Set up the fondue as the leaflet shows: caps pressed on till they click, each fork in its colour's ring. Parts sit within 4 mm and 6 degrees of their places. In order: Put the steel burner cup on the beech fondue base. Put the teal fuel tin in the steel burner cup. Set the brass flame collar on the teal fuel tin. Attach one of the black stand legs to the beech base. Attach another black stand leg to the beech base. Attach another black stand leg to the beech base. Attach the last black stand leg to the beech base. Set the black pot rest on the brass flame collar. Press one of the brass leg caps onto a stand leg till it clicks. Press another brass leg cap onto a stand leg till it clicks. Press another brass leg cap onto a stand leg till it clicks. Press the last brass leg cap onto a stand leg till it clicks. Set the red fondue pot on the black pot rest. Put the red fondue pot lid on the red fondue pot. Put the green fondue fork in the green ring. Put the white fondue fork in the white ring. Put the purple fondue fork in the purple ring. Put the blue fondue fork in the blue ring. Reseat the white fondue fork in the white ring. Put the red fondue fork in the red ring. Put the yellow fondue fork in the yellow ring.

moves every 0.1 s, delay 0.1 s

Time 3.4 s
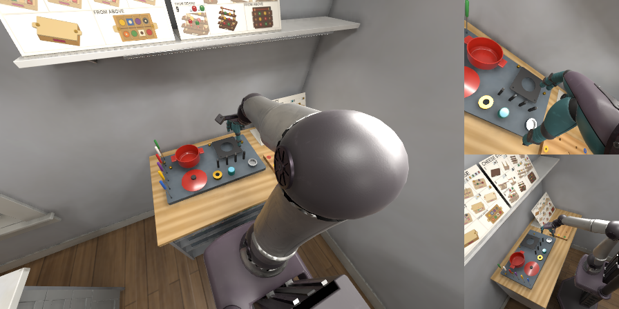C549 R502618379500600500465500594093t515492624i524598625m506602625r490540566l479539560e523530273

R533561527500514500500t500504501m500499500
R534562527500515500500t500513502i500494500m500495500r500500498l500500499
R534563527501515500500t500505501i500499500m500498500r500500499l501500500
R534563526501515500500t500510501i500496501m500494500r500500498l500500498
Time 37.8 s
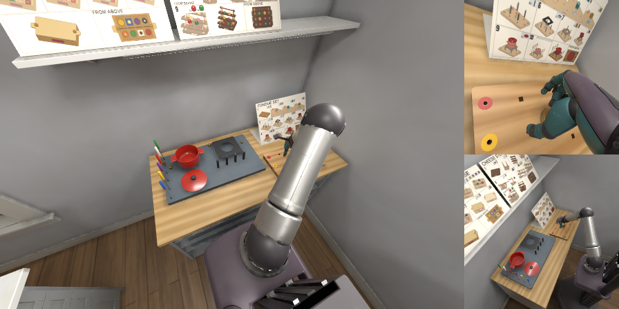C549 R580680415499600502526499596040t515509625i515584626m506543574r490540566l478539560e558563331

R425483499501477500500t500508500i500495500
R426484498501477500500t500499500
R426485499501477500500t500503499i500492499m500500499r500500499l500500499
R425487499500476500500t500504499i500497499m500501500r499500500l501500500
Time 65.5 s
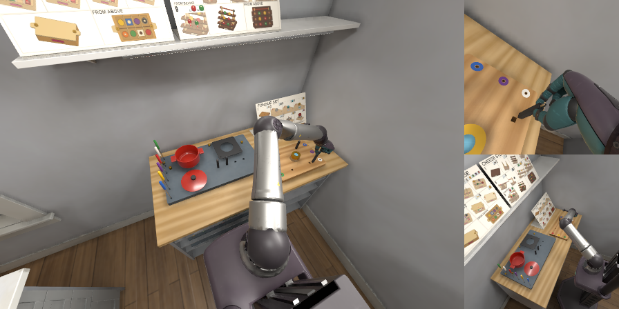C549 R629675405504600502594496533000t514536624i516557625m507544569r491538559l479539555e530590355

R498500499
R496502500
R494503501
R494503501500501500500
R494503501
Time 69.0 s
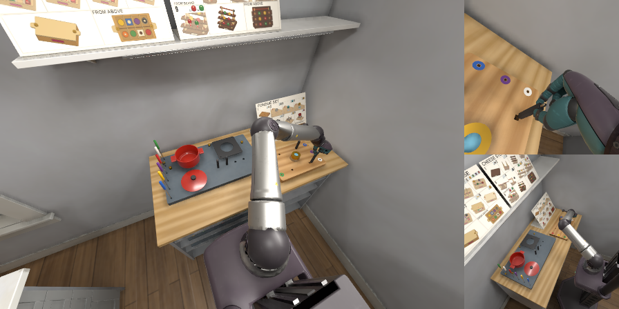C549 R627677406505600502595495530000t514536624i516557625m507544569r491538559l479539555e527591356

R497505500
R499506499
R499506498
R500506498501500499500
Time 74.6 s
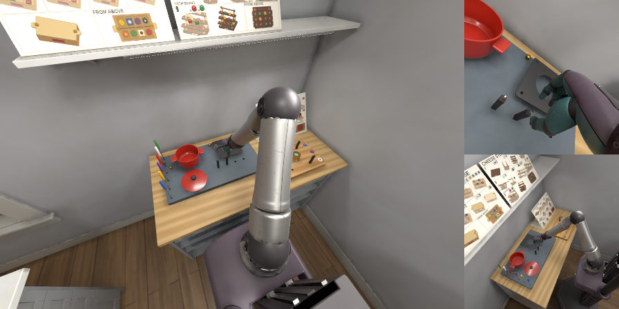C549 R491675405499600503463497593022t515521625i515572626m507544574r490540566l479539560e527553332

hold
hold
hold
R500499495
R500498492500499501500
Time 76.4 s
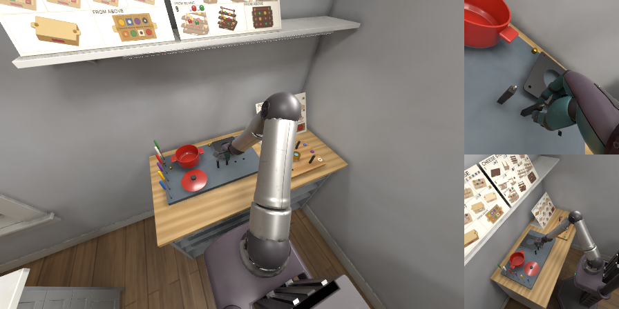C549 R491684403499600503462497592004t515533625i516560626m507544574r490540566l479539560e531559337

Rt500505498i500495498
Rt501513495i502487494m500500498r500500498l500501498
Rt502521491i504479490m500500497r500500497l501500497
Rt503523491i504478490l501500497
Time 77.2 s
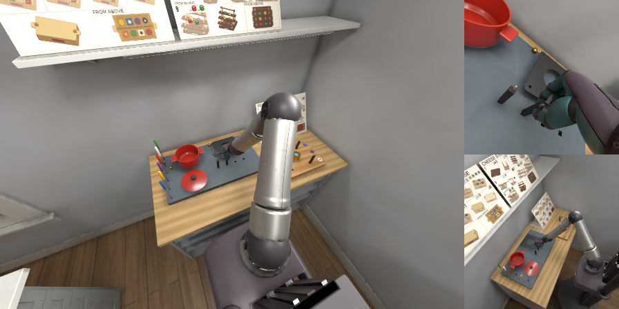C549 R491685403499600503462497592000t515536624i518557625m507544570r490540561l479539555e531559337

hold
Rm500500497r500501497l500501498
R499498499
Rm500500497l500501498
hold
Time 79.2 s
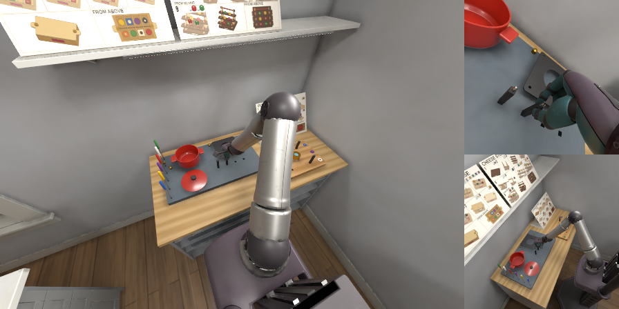C549 R490683403499600503462497592000t516536624i518557625m507545563r490538558l478542551e531559337

R504472499
R516472503
R531474507
R549478512
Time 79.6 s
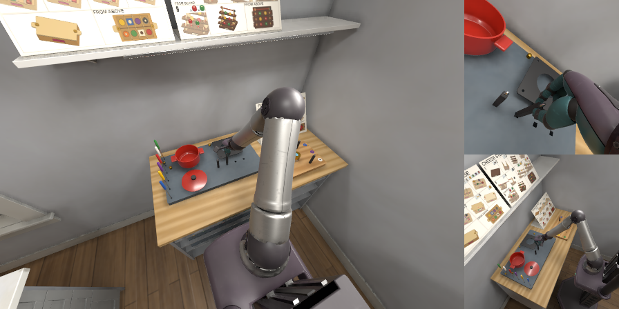C549 R493675403499600503462497592000t516536624i518557625m507545563r491538558l478542551e530554332

R561482515
R569487517500501501500
R572490517
R573493517
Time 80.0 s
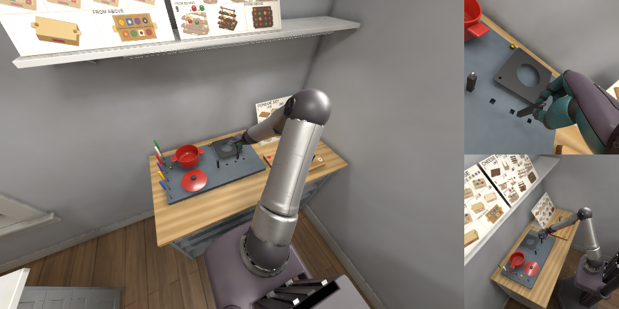C549 R511670408499600503462497593000t516536624i518557625m507545563r491538558l478542551e542552328

R574494517
R574495518
R574496518500501501500
R573498518
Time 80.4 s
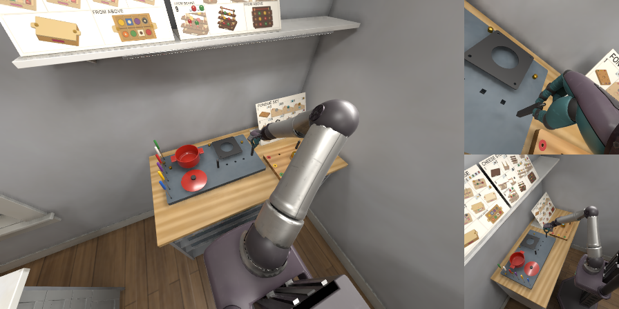C549 R534668415498600503463497593000t516536624i518557625m507545563r490538558l478542551e558557325

R573499517e532523497
R573500517e529525500
R572502517500501500500
R570505517
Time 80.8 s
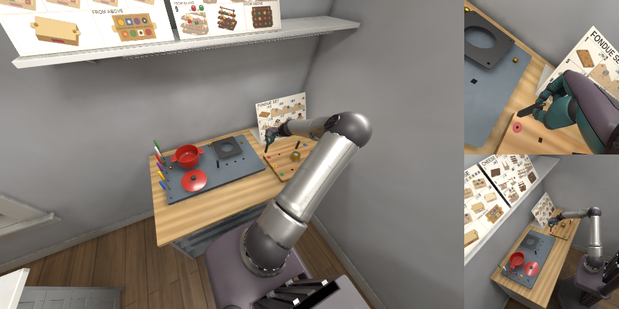C549 R557668421498600503463497593000t516536624i518557625m507545563r491538558l478542551e570564323

R565509515
R553515512
R538518508
R522515504501501500500
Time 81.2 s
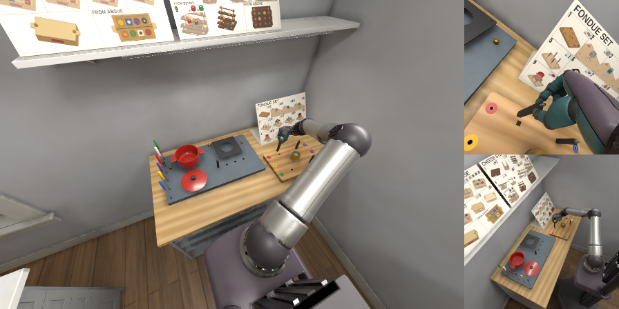C549 R577672426497600502464497593000t516536624i518557625m507545563r491538558l478542551e577574325

hold
hold
hold
R499499499500500500500
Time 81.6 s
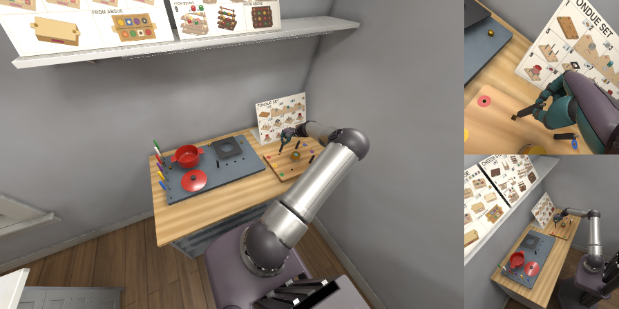C549 R581675427497600503465496593000t516536624i518557625m507545563r491538558l478542551e580579326

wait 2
R499499498
R499500497
R499502495
R499503494
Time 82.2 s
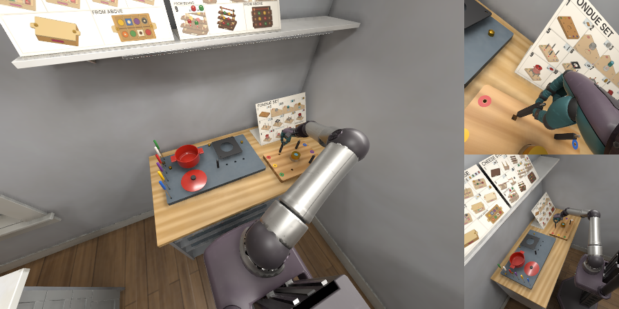C549 R581675427497600503465496593000t516536624i518557625m507545563r490538558l478542551e580580326

R498504493
R498504493
R499504495
R499505496
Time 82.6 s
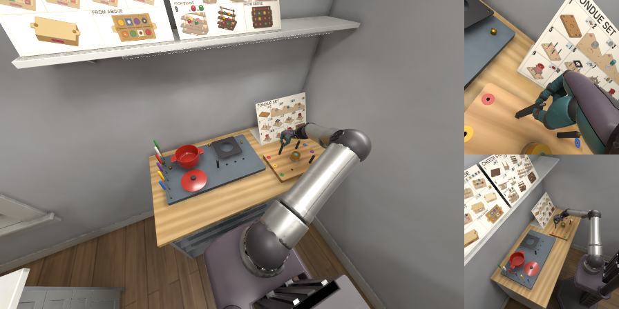C549 R581677425497600503465496593000t516536624i518557625m507545563r491538558l478542551e580580325

R500506498
R499506498
R499506498
R499506498500500499500
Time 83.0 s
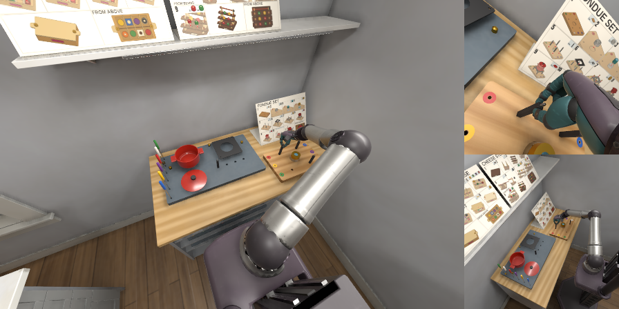C549 R581679425497600503465496593000t515536624i518557625m507545563r491538558l478542551e581581325

R498508498501500499500
R500499499500500500500
hold
hold
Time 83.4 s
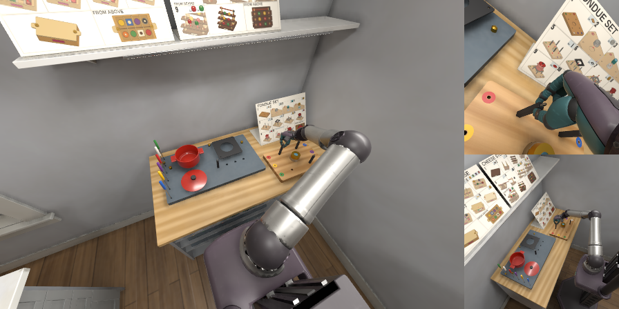C549 R581679425498600504465496593000t515537624i518557625m507545563r491538558l478542551e581581326

R499499499
hold
hold
R500495499500500499500
R500492500
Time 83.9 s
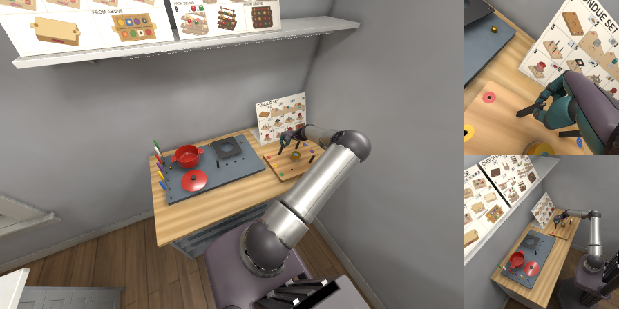C549 R581679425497600503465496593000t515537624i518557625m507545563r491538558l478542551e581581325

R502489504
R503488507
R503490507
hold
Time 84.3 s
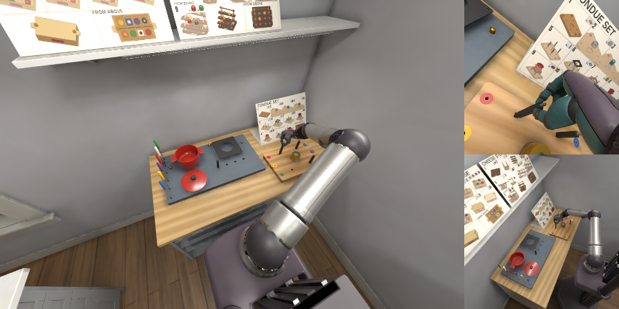C549 R581677426498600503465497594000t515536624i518557625m507545563r491538558l478542551e580580326

hold
hold
hold
R499500498
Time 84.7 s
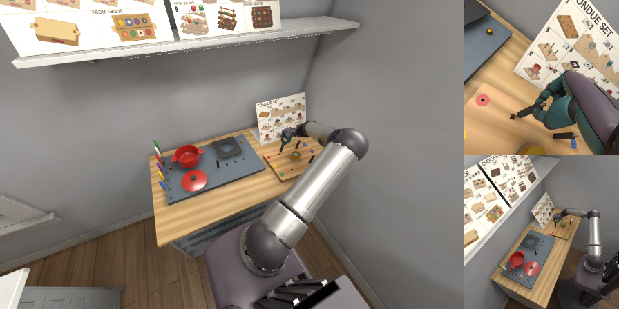C549 R582675427498600503465497594000t515536624i518557625m507545563r490538558l478542551e580580327

R498501496500501500500
R497503494500502500500
R497503493501503500500
R497503493501503500500
R496504494
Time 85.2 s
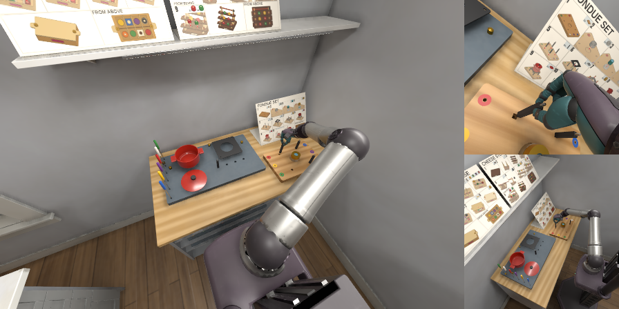C549 R581676426498600503466496594000t515536624i518557625m507545563r491538558l478542551e580579326

R497504496500502500500
R498505497
R499506498
R499506498
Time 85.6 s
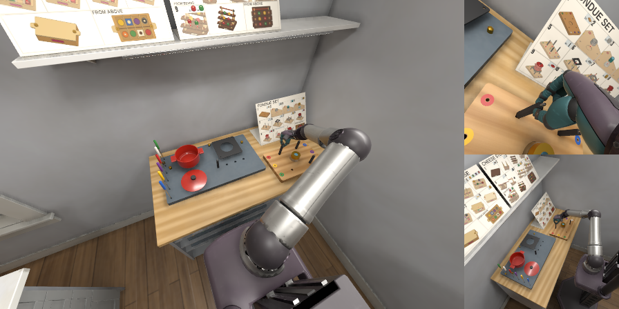C549 R580678425498600503469496595000t515536624i518557625m507545563r490538558l478542551e580579326

R499506498
R499506498501500499500
R499506497
R499506497502500499500
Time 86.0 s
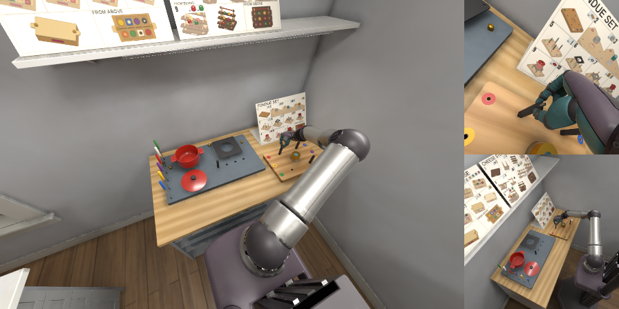C549 R580680425498600503469496595000t515536624i518557625m507545563r491538558l478542551e580580326

R499506497
R499506498
R499506498
R499506499501500500500
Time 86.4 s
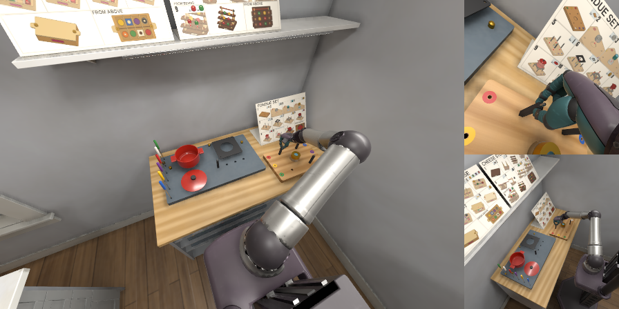C549 R580683424499600505469495595000t515536624i518557625m507545563r490538558l478542551e581581326

R500505499
R500504499
hold
R499503498
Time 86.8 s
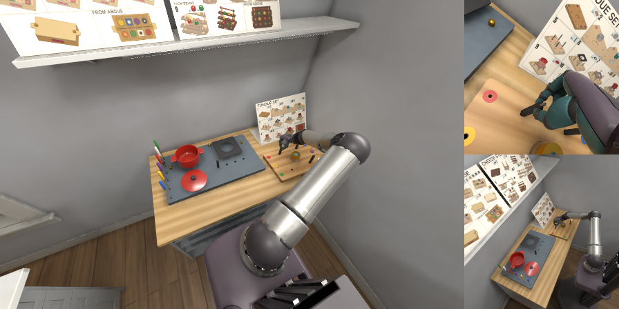C549 R580684425499600506469494595000t515536624i518557625m507545563r490538558l478542551e582583326

R500499499
R499499499
hold
hold
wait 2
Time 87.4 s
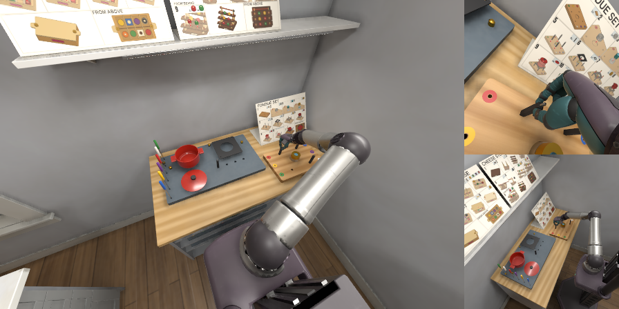C549 R580684425499600506469494595000t515536624i518557625m507545563r490538558l478542551e582583326

R499500498t503518493i502481492
R499499498t501508497i501492497
R499490498t500499500i499501500
R497480498t499497500i498503500
R492472497t499496500i499504500
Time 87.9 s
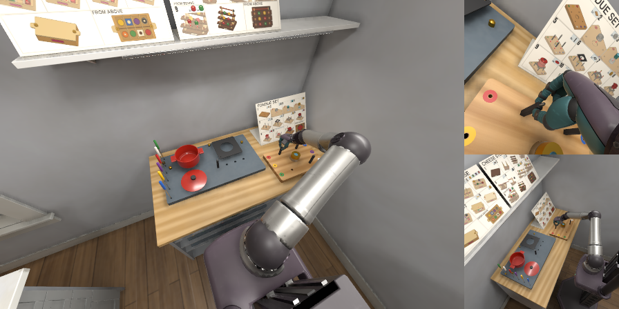C549 R580683424499600506469494595002t516535624i519559626m507545563r491538558l478542551e582582325

R483470494500499500500t499486500i498514500m500499504r500501503l501498502
R468474491i497513500m500498507r500500503l500499503
R453478487t500491500i497509500m500498508r500500503l500498505
R441483484499499500500m500500506r500501504
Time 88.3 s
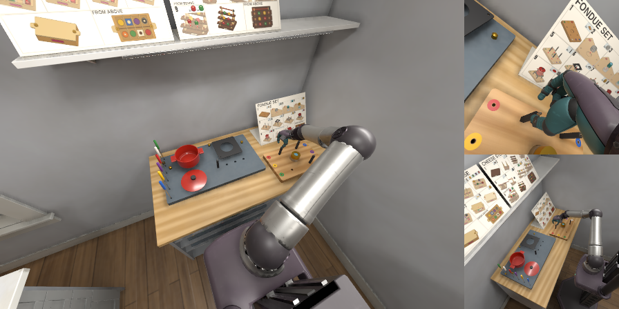C549 R574675423499600506468494595020t515522624i516571626m507543568r491538561l478541554e579575323

R436487482499499500500m500501504
R433491481499498500500r500501503l500500502
R433493481m499500502
R432494480l501500502
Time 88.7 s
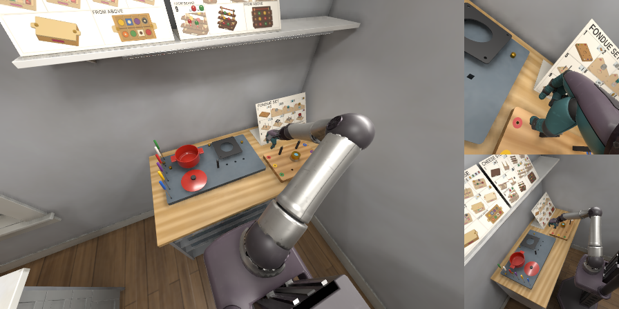C549 R557671418499600505467495594022t515521624i515572626m507544573r491539564l478540557e571565323

R432494480500499500500m500500501r499501501l501499502
R431495480500498500500
R432496481499498500500
R432497481
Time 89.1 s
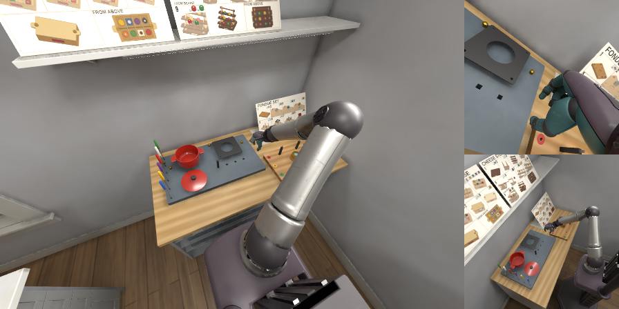C549 R532669412499600505465495594022t515521624i515572626m506543574r490540566l479539559e560557324

R432498481
R432499480500499500500
R432499480500498500500
R432501481
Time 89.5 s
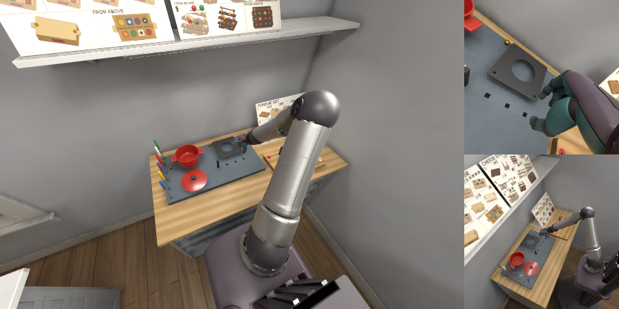C549 R511669406499600504464496593022t515521624i515572626m507543574r490540566l479539559e546552326

R432502481499498500500
R434505482
R438507483
R449512485500499500500
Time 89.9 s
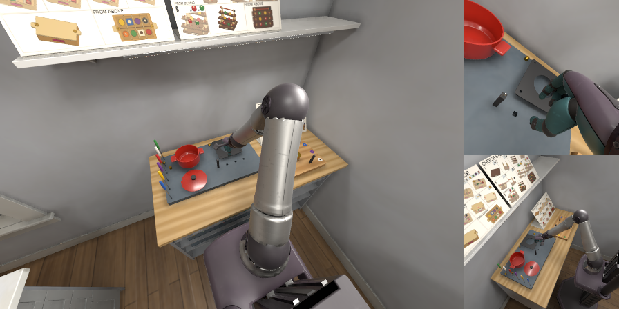C549 R489670401499600503463497593022t515521624i515572626m507543574r490540566l479539559e529549327

R461516488
R476513492
hold
R496502498
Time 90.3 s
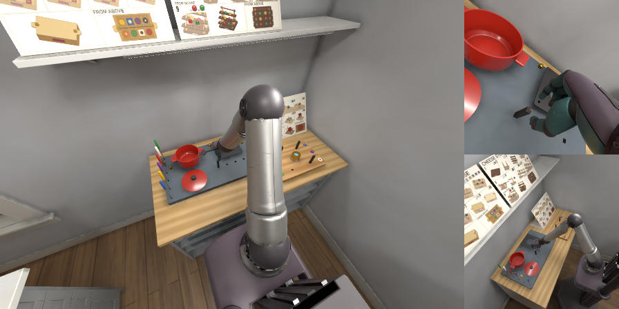C549 R477675397499600503462497592022t515521624i515572626m507543574r490540566l479539559e517550329

hold
hold
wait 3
R502500500
hold
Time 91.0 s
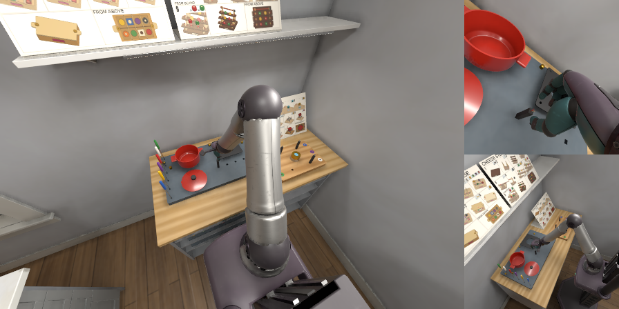C549 R477675397499600503462497592022t515521624i515572626m507543574r490540566l479539559e515551329

hold
hold
hold
R501509498500499500500t500504500i500494499
R501519498
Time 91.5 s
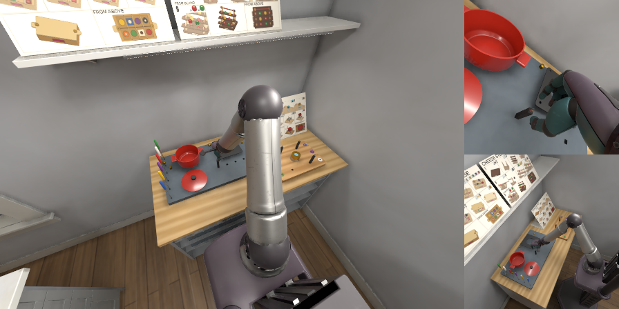C549 R477675397499600503462497592022t515521624i515572626m507543574r490540566l479539559e516551329

R502526498t500504500i500494500
R502525499500499500500t500504500i500496500e509519521
R501518499i500496500e508514515
Rt500503500i500495500e505509509
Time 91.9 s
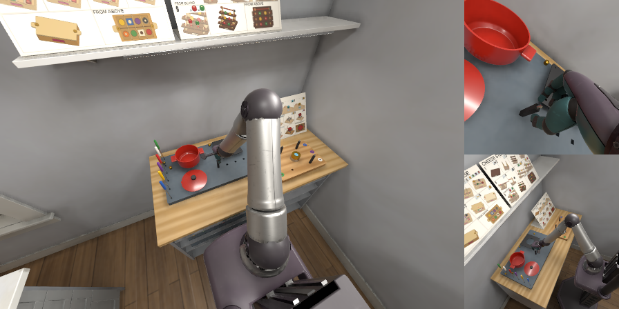C549 R477683397499600503461497592013t515526624i515565625m507543574r490540566l479539559e518556334

Rt500504500i500496500
Rt500504500i500496500
Rt500504500i501495500
Rt500504500
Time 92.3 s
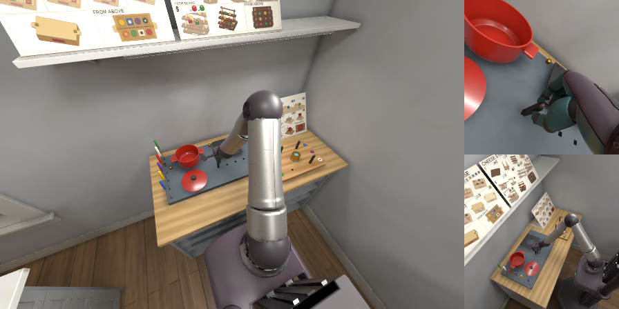C549 R477685397499600503460497592007t515530624i516561625m507544574r490540566l479539559e519558336

Rt500504500i501495500
Rt500504500i500495500
Rt500503499i500495498
Rt501512496i502487495m500500497r500500498l500501498
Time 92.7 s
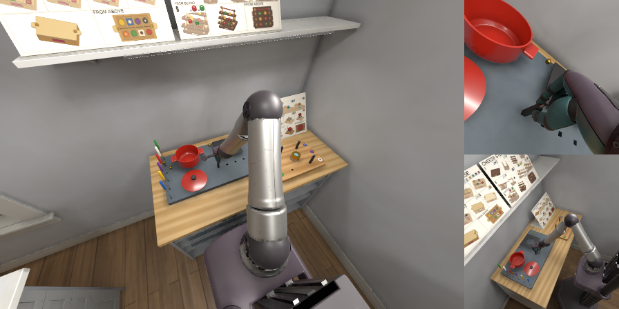C549 R477684397499600503460497592002t515533625i516557626m507544574r490540566l479539559e519558336

Rt502520492i504480491r500500497l501500497
Rt502522491i504479490m500500497l501500497
Rm500500497r500499496l501500498
Rt502520492m500500498
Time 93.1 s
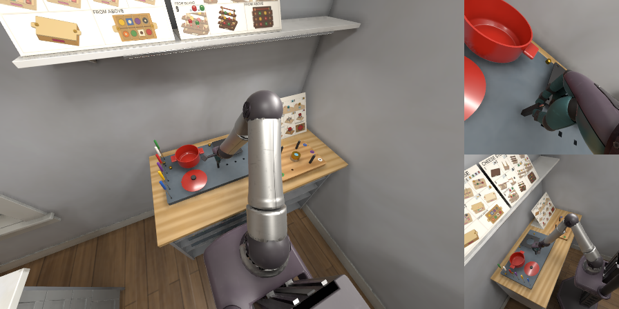C549 R477685397499600503460497592000t516535624i517556625m507544571r490540563l479539557e519558336

Rr500498497
Rr500498497
hold
hold
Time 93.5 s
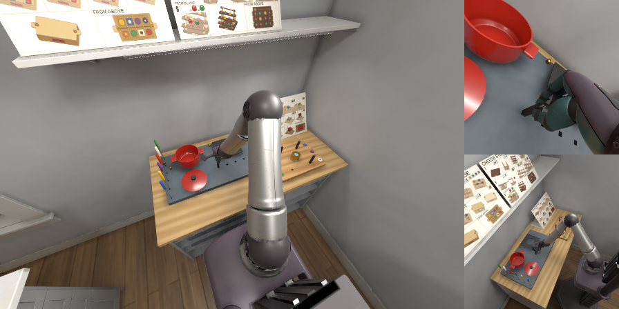C549 R477685397499600503460497592000t515535624i517556625m507544570r490538560l479539556e519558336

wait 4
R501490499
R501482499
R502474499500501500500
R505472499500502500500
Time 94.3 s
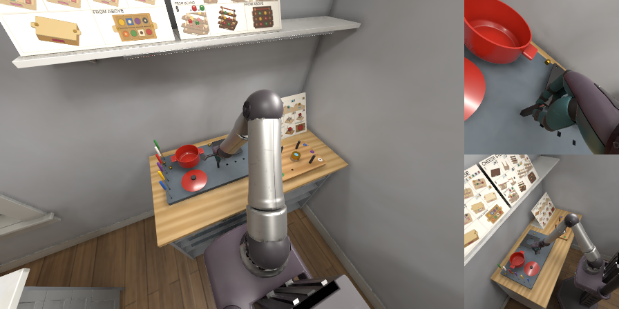C549 R477683397499600503460497592000t515535624i517556625m507544570r490537559l479539556e519556335

R518473498500507500500
R534476498500513500500
R550480497500519500500
R560484496500523500500
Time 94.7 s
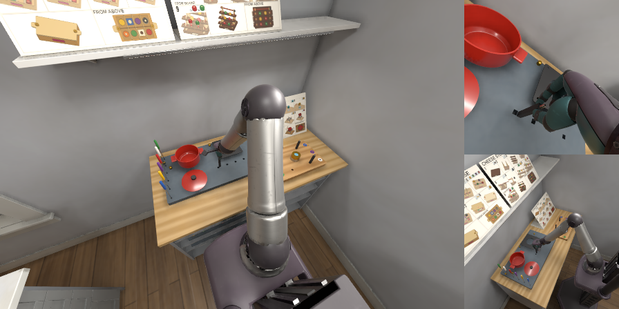C549 R482674397499600503466497594000t515535624i517556625m507544570r490537559l479539556e518550328

R565488495500525500500
R567491495500526500500
R568492496500526500500
R569494496500526500500
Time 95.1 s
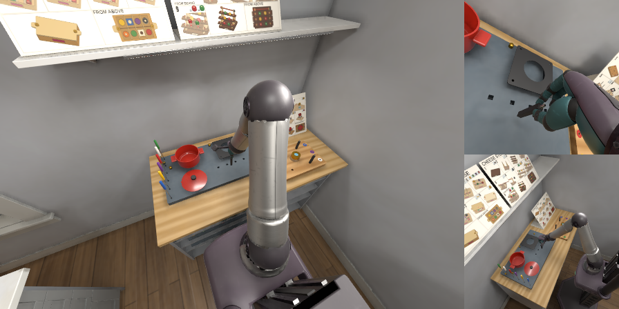C549 R501670396500600503492497600000t515535624i517556625m507544570r490537559l479539556e518545321

R569495495500526500500
R569496495501526499500e498498497
R568496495501526499500
R568497495501526499500
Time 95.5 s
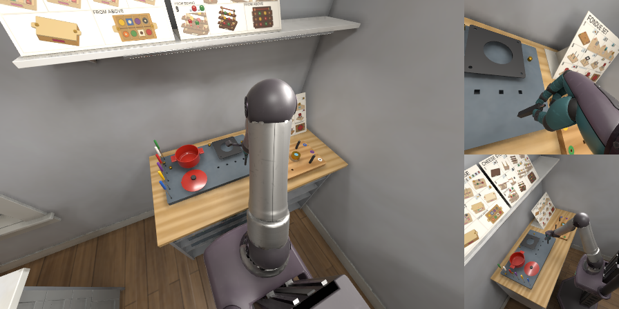C549 R522669395500600503520497598000t515535624i517556625m507544570r490537559l479539556e518543319

R568498495500526500500
R568498496500526500500
R568499496500527500500
R568499495500527500500
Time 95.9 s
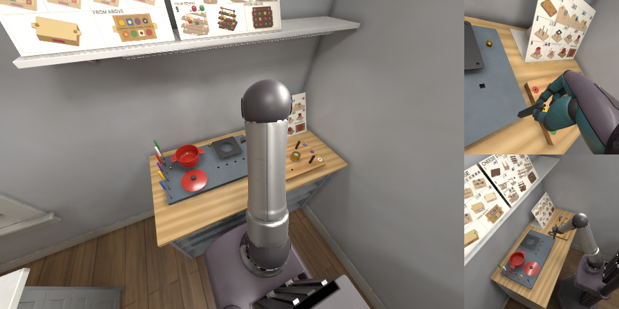C549 R544668394501600503547497588000t515535624i517556625m507544570r490537559l479539556e515544320

R568500495501526499500
R568499496501526499500
R568500496501526499500
R567502496500526499500e466555542
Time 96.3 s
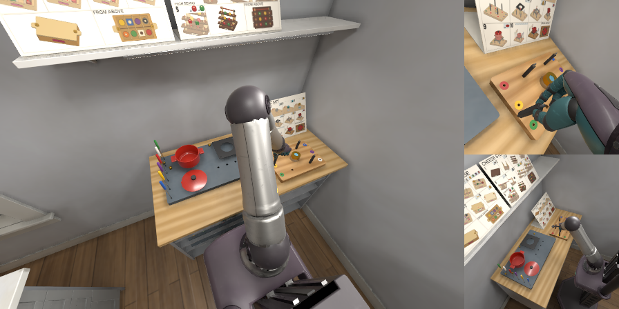C549 R566669393502600503571497570000t515535624i517556625m507544570r490537559l479539556e507551328

R566504496501526499500e477559543
R564508495501525499500e489560542
R553513496501520500500e499553535
R540517496500515500500e505544528
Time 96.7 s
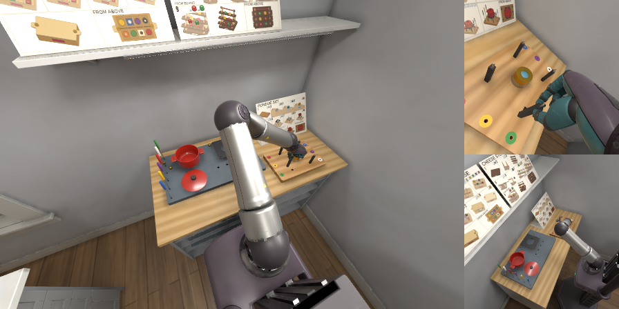C549 R587670392503600503588496547000t515535624i517556625m507544570r490537559l479539556e499569341

R524515497500509500500e506528517
hold
hold
hold
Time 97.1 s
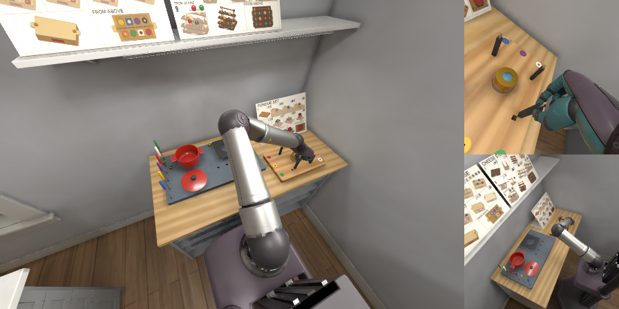C549 R597675391503600503594497535000t515535624i517556625m507544570r490537559l479539556e500579348

hold
hold
hold
hold
